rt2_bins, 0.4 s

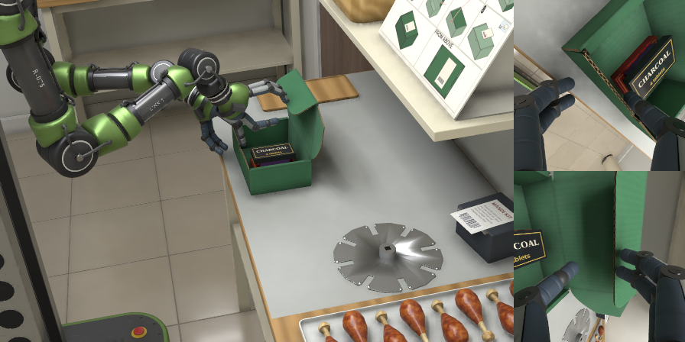R 604 -13 175, 91 14 -38, 38 7 92, 47, tips 0 -34 146, 12 33 147, -12 27 146. L 490 55 56, 41 -25 -88, 64 -61 47, 60, tips 0 39 145, 12 -38 147, -12 -38 147. Base. Camera 335 -1548 996, 11 84 -54, 98 -18 -7

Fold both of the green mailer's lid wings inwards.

0 88 127 147 126 140 128 153 128 128 128 128 128 128 128 130 128 118 144 146 128 128 128 135 128 128 129 128 128 128 128 128 128 128 128 128
